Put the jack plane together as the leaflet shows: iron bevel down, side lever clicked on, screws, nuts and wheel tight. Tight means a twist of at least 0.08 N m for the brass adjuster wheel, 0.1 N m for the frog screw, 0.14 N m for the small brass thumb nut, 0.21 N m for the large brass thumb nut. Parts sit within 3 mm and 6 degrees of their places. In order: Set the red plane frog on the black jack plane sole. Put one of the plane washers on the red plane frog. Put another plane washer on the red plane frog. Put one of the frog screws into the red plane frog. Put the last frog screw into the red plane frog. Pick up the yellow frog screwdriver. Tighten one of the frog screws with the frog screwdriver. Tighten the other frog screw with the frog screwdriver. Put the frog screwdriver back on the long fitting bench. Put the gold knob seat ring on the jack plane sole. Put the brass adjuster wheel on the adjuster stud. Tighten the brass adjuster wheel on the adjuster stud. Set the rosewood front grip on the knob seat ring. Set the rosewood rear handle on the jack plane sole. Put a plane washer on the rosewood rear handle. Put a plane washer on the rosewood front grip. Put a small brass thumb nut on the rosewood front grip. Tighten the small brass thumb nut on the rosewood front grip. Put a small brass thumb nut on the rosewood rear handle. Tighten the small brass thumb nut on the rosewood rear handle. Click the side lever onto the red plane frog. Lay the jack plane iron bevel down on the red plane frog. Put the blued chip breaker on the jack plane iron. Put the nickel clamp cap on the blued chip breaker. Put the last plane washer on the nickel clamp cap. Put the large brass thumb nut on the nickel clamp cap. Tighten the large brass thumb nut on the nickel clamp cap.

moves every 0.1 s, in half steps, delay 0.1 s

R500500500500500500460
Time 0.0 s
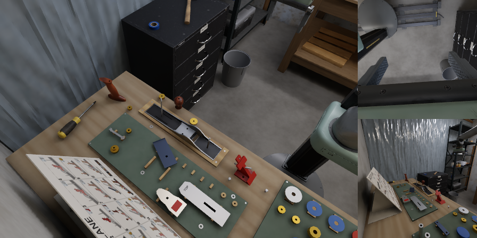C554 R602624450500600500422500562110e659556380

R497502493500500500460
R496504481500500500460
R489508455500500500460
R481512424500500500460
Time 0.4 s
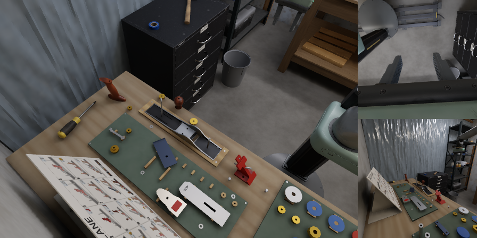C554 R601625446500600500422500562040e660556380

R476516405500500500477
R475516398
R473518396
R473518396
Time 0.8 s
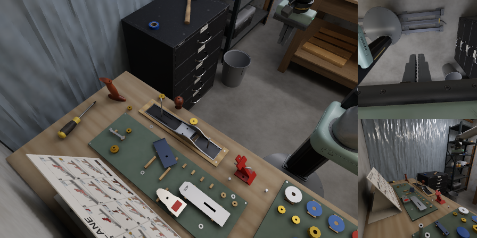C554 R596628425500600500422500562003e671555378

R473518396
R475518398
R473518398
R473518396
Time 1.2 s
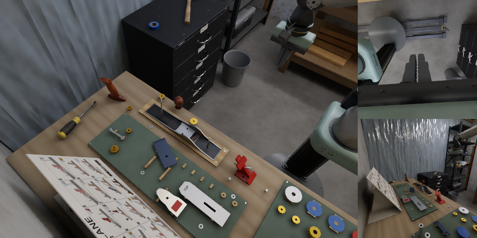C554 R590633402500600501422500562003e675555378

R475518396
R475518398
R473518396
R473518396
